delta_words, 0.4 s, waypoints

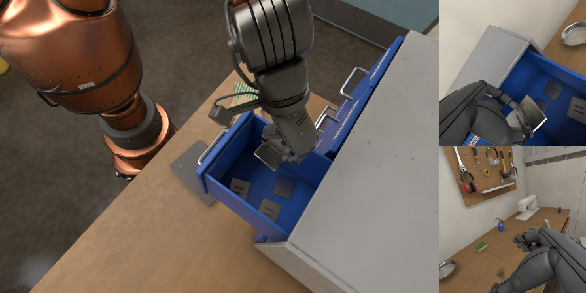R -507 315 89, 77 55 -31, -38 2 -92, 81, tips 13 -10 103, 18 89 104, 3 90 105, -11 90 102. L 98 374 156, -13 98 14, -75 -19 63, 23, tips 13 -14 104, 13 -61 105, 5 -38 53, -8 -36 47. Camera 793, -1 92 40, 100 1 0

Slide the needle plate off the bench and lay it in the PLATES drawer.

R right 0 L right 20 down 3 near 10 tipaway 2 ccw 2 tipleft 2 close 15t502480495i502520494m500500500r500500500
